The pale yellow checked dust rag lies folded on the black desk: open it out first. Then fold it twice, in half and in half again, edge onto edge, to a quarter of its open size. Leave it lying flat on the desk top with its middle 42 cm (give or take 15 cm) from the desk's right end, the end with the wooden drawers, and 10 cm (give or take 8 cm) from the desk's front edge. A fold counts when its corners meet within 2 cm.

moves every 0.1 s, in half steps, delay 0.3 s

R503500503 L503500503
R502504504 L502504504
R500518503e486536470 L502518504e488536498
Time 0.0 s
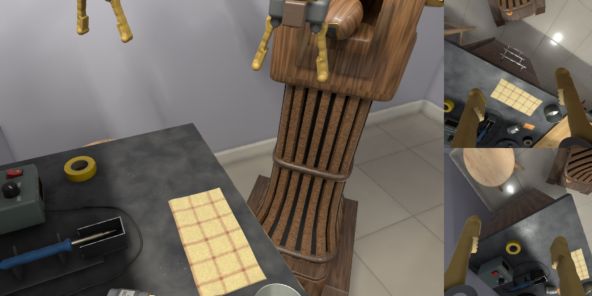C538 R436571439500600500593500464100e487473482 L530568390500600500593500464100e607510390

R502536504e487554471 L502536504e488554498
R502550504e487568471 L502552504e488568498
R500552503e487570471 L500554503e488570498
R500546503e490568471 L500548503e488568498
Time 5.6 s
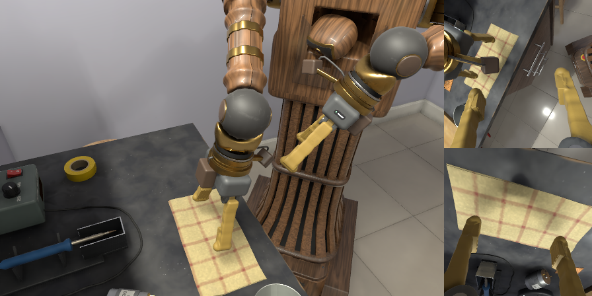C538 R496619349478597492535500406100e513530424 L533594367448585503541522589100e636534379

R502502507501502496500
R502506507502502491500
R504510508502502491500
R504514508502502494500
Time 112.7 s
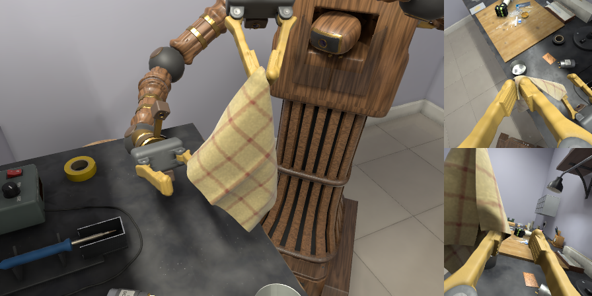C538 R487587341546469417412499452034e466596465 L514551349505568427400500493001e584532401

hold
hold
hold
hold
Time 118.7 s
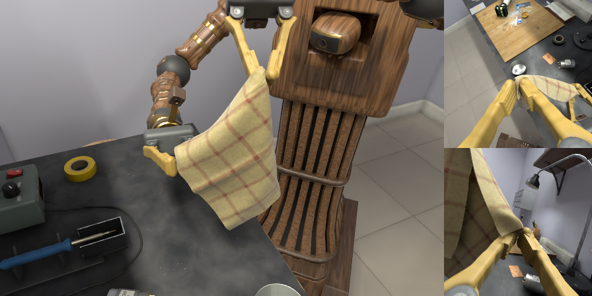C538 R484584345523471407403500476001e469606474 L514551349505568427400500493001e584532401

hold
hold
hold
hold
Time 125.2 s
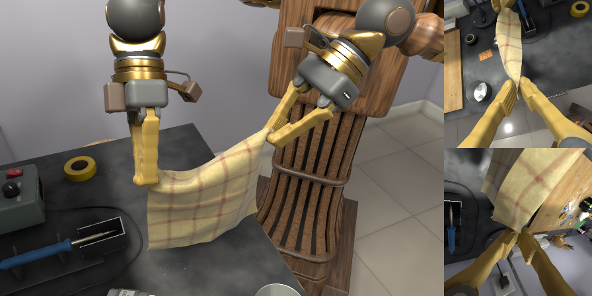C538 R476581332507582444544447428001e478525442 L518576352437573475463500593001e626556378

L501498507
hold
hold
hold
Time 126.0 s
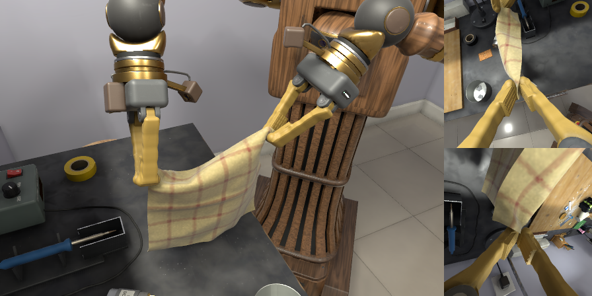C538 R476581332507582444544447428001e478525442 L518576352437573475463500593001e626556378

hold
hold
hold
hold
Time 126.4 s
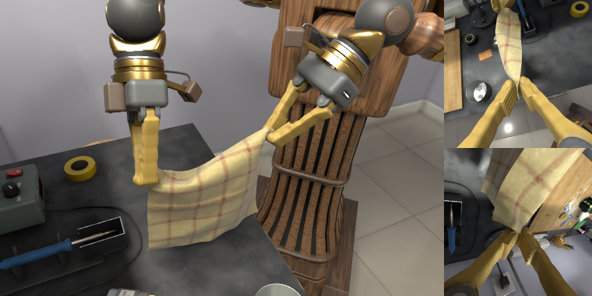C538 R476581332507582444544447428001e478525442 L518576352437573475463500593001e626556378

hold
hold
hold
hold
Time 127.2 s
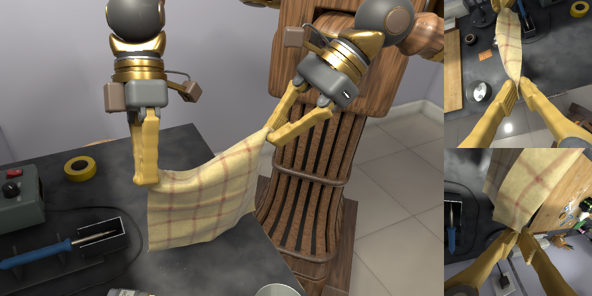C538 R476581332507582444544447428001e478525442 L518576352437573475463500593001e626556378

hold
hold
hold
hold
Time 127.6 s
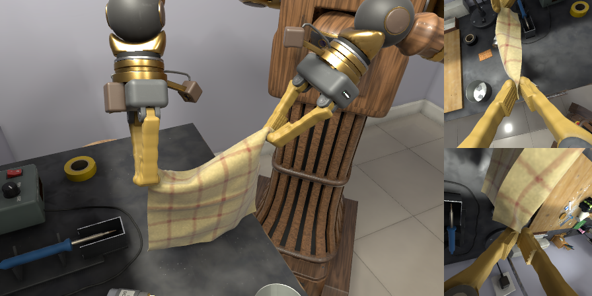C538 R476581332507582444544447428001e478525442 L518576352437573475463500593001e626556378

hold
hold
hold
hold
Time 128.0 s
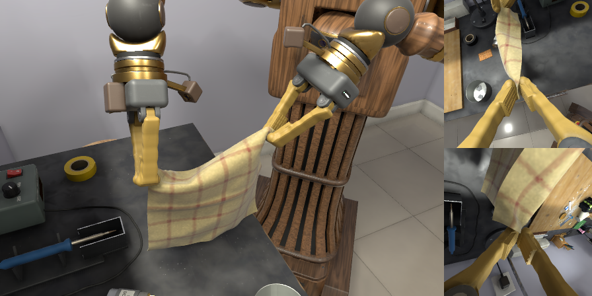C538 R476581332507582444544447428001e478525442 L518576352437573475463500593001e626556378

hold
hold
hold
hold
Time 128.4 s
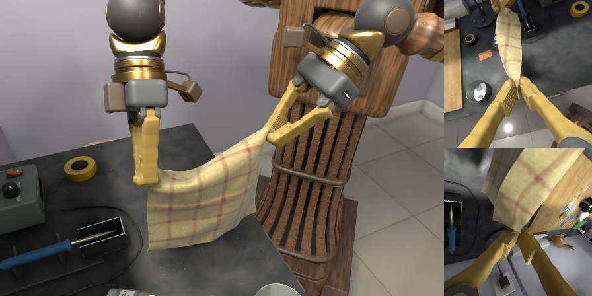C538 R476581332507582444544447428001e478525442 L518576352437573475463500593001e626556378

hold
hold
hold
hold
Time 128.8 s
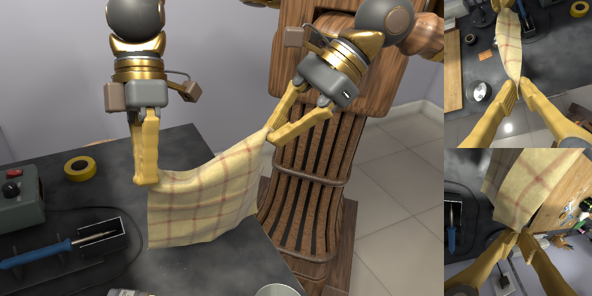C538 R476581332507582444544447428001e478525442 L518576352437573475463500593001e626556378

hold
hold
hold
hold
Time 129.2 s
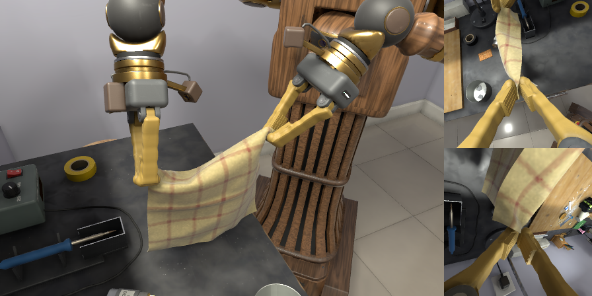C538 R476581332507582444544447428001e478525442 L518576352437573475463500593001e626556378

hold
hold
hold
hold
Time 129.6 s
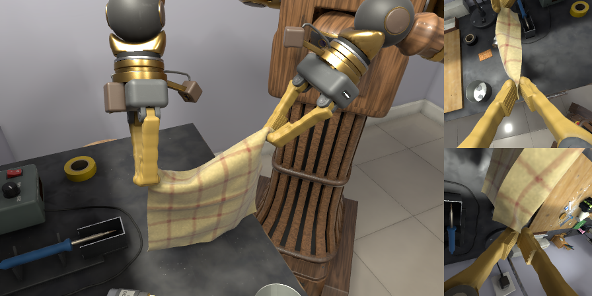C538 R476581332507582444544447428001e478525442 L518576352437573475463500593001e626556378

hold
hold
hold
R495510518500500497500 L496508520
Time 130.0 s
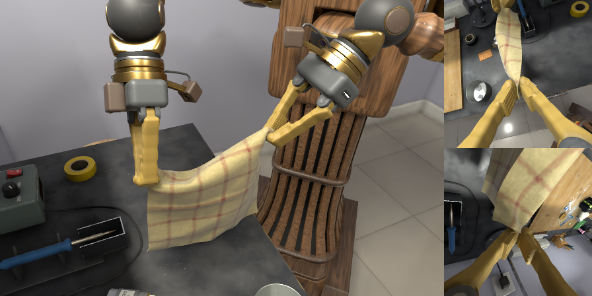C538 R476581332507582444544447428001e478525442 L518576352437573475463500593001e626556378

R488522531502498496500 L489520538
R479534545502498493500 L480534557
R473540553503496492500 L474542566
R472546558503496489500 L472548573e464538509
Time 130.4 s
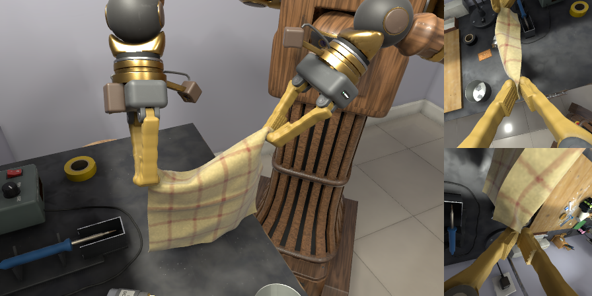C538 R475582333507583444544447428001e477525443 L518577353437573475463500593001e626556378

R471550563505496487500 L470554577
R471554563505496487500 L469558578
R472554561505496487500e467564512 L471562574
R474556560505496487500 L472564573
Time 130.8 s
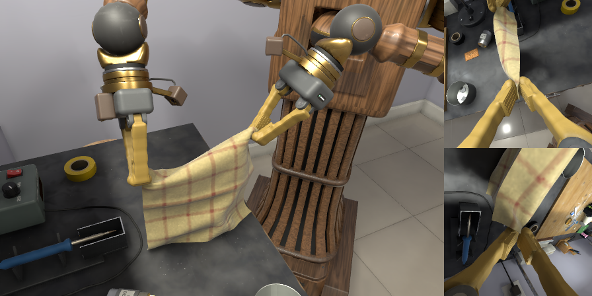C538 R470590341514583446542445428001e470528448 L513585364437573475463501593001e623559378

R477560560505496487500 L475566570
R477558560505496487500 L475568570
R478556559505496487500 L475568567
R478552556505496487500 L477562563
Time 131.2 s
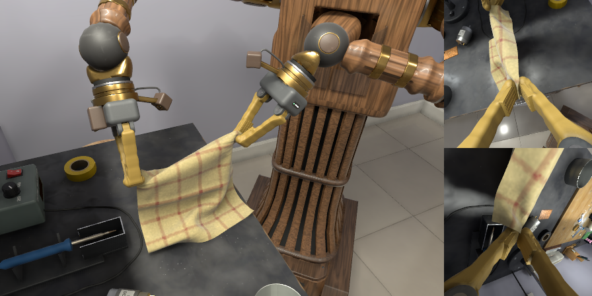C538 R465600351522583448540444427001e461534456 L508596377437573475463500593001e618565380

R480548554505496490500 L477558560
R480540552503496492500 L480550557e469542523
R481536550503498492500 L480546554
R483532546 L480540552
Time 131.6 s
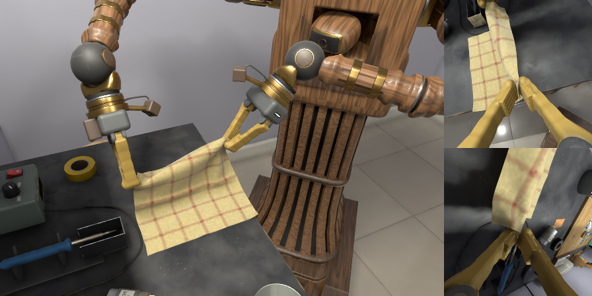C538 R461610361529582451537443427001e456540462 L503608388437573475463500593001e612572383

R486530541 L483536546
R489530532 L486534538
R492530524 L492536529
R497530514 L495534518
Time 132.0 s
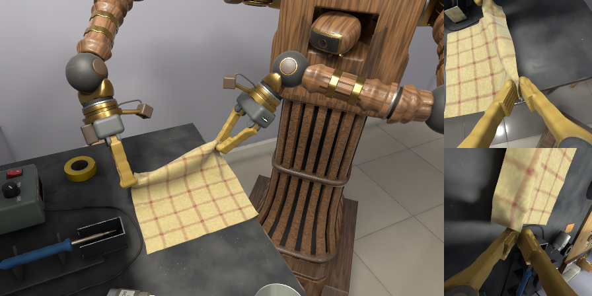C538 R457617368534581452535442426001e452545468 L499616397437573475463500593001e606578387

R500524508 L498530513
R501514507 L500518508
hold
R501500504
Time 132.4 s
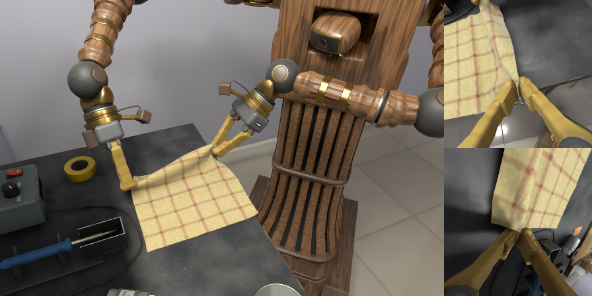C538 R456623372534581453535442426001e451548470 L497623401437573475463500593001e603583390

hold
hold
hold
hold
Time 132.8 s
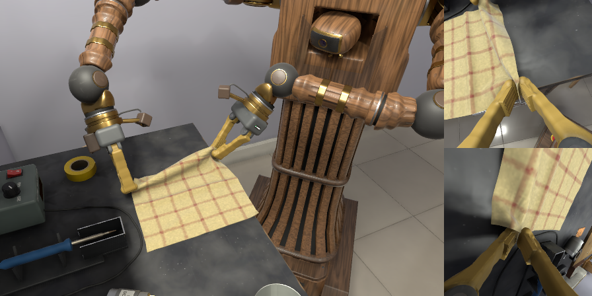C538 R456624372534581453535442426001e451549470 L497624401437573475463500593001e603584391

R501496504 L501500501
L503500500
hold
R501496504
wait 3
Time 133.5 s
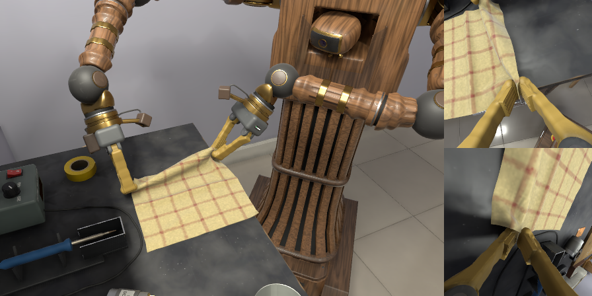C538 R456624372534581453535442426001e451549470 L497624401437573475463500593001e603584390

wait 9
R501494504500500500513 L501498504500500500512
R500492506
R490490507 L500498511
R481490509501500501500 L496498520
R481482509505502509500 L492498527
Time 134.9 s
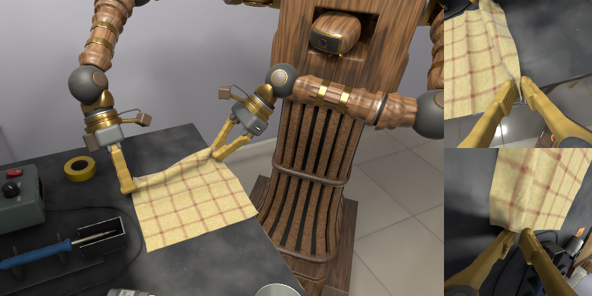C538 R456624372534581453535442426011e451549470 L497624401437573475463500593011e603584390

R488472508509504516500 L489496529
R500462506515506525500e523464460 L492488524
R510460502517508530500e530454450 L497476517
R517472495520510533500 L504468499
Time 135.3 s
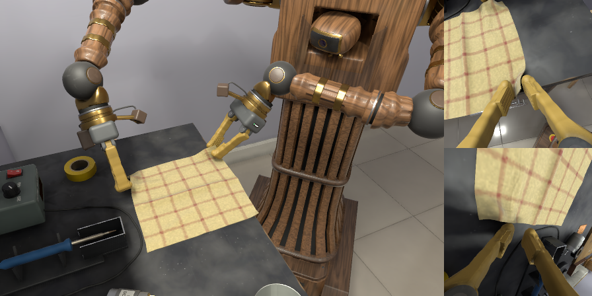C538 R452621373531584454536446424014e451546470 L496624404437573475463500593014e601584392

R524484488521510535500 L509464481
R530496483523510536500 L516470458500498500500
R535502479523510536500 L522480441
R536504477520510536500 L527492429
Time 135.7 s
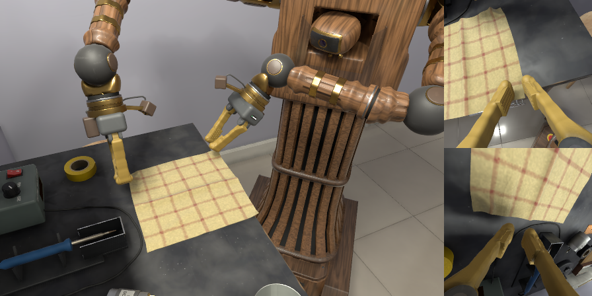C538 R455617371512592463541462417014e456535464 L496619405437573475463500593014e600581391

R536504477520510536500 L530498420500498500500e546500479
R536504480519510535500 L530502420
R533504483519508532500 L528502425499498501500
R527502485516508526500 L523502437
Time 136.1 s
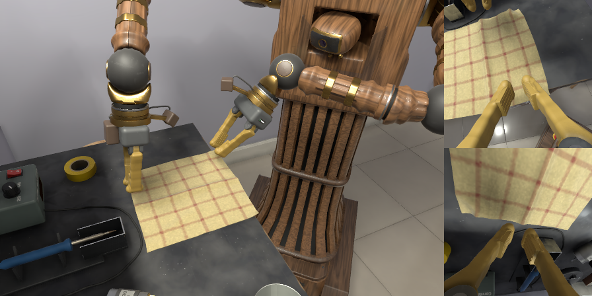C538 R460617367490596476542482411014e468527450 L500617393437573474462500593014e607579387

R522502491511506520500 L517500451
R513500496507504513500 L512500472
L506500489
hold
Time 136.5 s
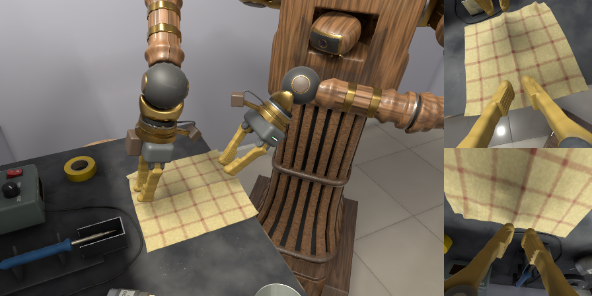C538 R465618363474596486539497408014e479526441 L504618382437573473461500592014e612579385

hold
hold
hold
hold
hold
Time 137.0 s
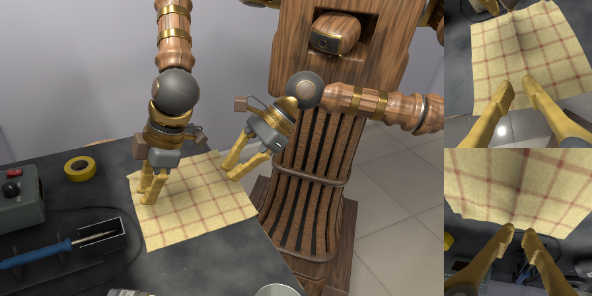C538 R466619363471595488539500408014e483526438 L504618379437572473461500592014e614578384

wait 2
R501508510500498500526e493542487 L498510513500498500526
R498520515e493542487 L498520518
R496528520e495544486 L496528523
R497530517 L497528517
R500524511 L498526513
R500518508 L500522508
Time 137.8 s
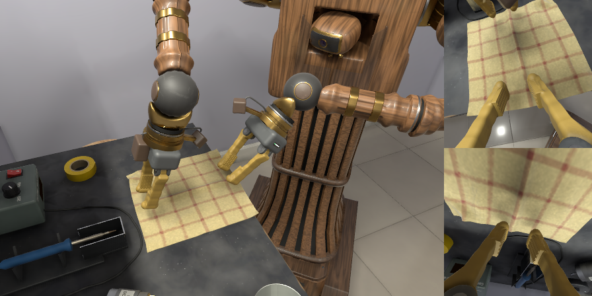C538 R465621364471595488539500408038e481527438 L504620380437573473461500592037e614579384

R503510506
hold
hold
R501500504
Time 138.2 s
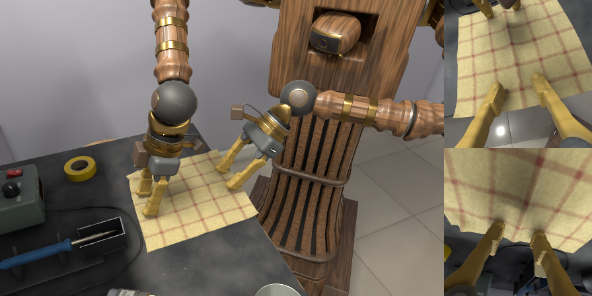C538 R465625365471595488539500408040e481529438 L503625382437572473460500592040e613582386

hold
R501500504500500500490 L503500503501500499490
R501502504500500500490 L500502503500500500490
R501504504499500501490 L499502501500500500490
R500504506499500501490 L499502501500500500490
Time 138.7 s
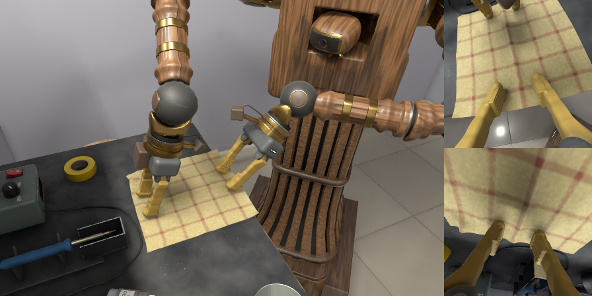C538 R465625365471595488539500408040e481529438 L503625382437572473461500592040e613582386

R500502506500500500490 L500502503499500499490
R501502504500500500490 L500502503499500499490
R501502504500500500492 L501502504500500500490
R501500504500500500495 L500500503500500500495
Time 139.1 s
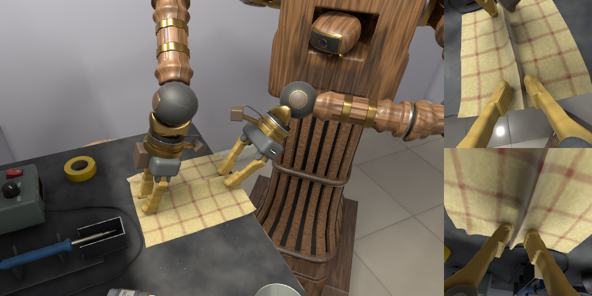C538 R465626365471595487539500408016e481529438 L503625382437572473460500592019e613582386

hold
L500498503500500500495
hold
hold
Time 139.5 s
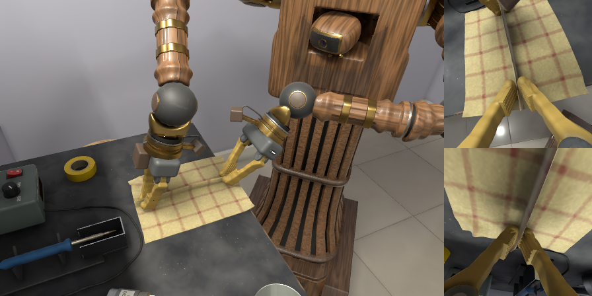C538 R465626365471595488539500408003e481529438 L503625382437573473460500592002e613583386

L503500503
R501490504497500500500 L503492503
R503474503494500500500 L503476503499500499500
R503456500490500498500 L501458501
R503442497487500495500 L503444500497500497500
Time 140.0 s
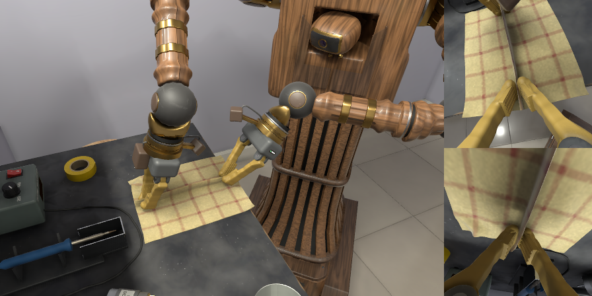C538 R465626365471595488539500408003e481529438 L503625382437572473460500592002e613583386

R504436493486498494500 L504436493496500498500e496472493
R506428486485498492500e488496511 L508430485496500498500
R514426474483500494500e493504504 L512428472496500498500
R518426458479500492500 L517430457496500498500
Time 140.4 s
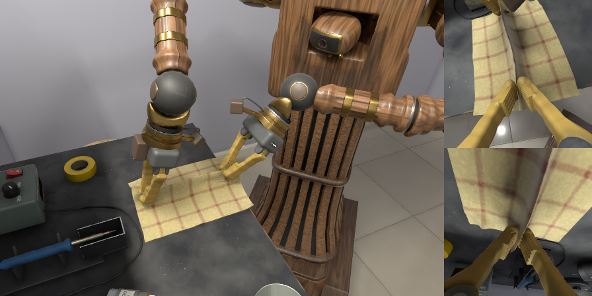C538 R465620365472595483539495408002e480525441 L503620382437573472460501592002e612579385

R525438444479500492500 L522440441494500497500
R529452432479500492500 L527454429
R531468430482500492500 L527468429496500498500
R528480439483500494500 L525480436
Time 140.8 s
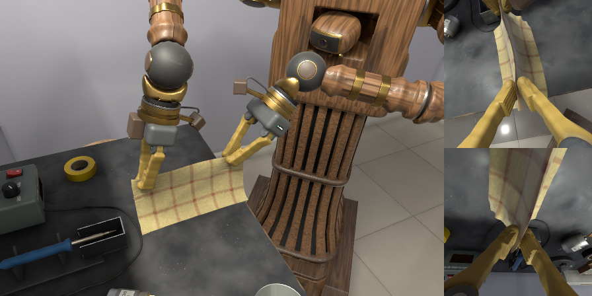C538 R467608360477594474539484409002e478520445 L505607377438572470460504592002e614572383

R518490458487500495500 L517490457
R512494481 L511494479
L504498496499500499500
hold
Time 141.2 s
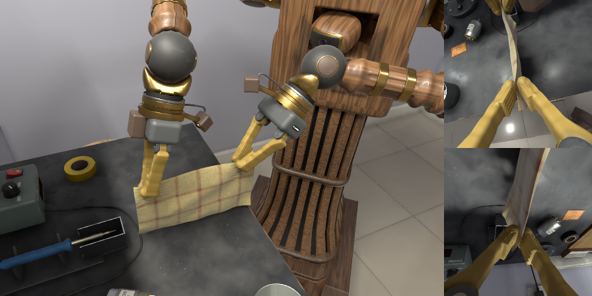C538 R472601346482591463538471412002e481522441 L509601363439572468460506592002e619567380

hold
hold
hold
hold
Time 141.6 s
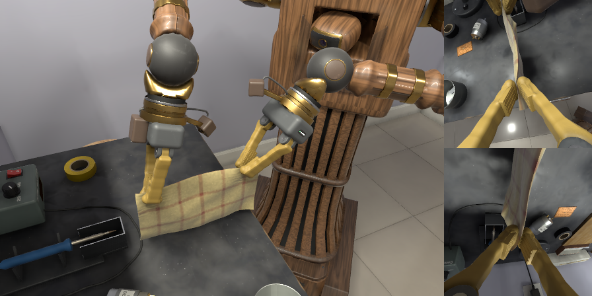C538 R473601345482590461538469413002e482523440 L510601361439573468460507592002e620566380

hold
hold
hold
hold
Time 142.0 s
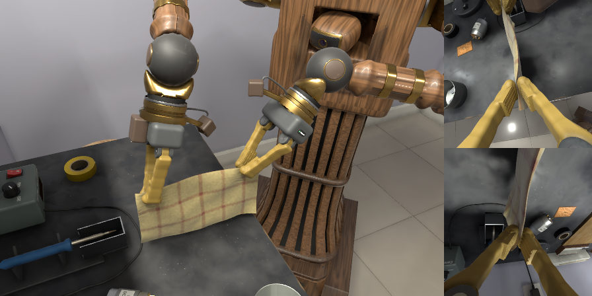C538 R473601345482590461538469413002e482523440 L510601361439573468460507592002e620566380

hold
hold
hold
R497508517497500500500 L495510515497500500500
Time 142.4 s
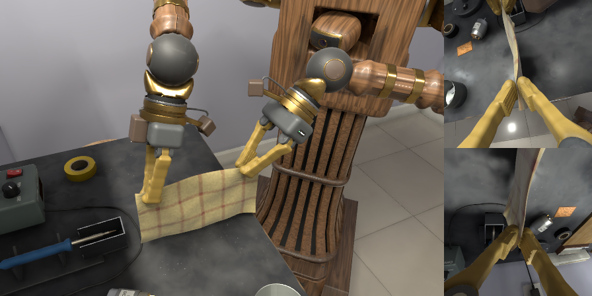C538 R473601345482590461538469413002e482523440 L510601361439573468460507592002e619566380

R490520531496500498500 L490520531494500497500
R483526549496500498500 L483526549492500497500
R478524559493500498500 L477524560490500495500
R476524566493500498500e464512526 L475526564490500495500
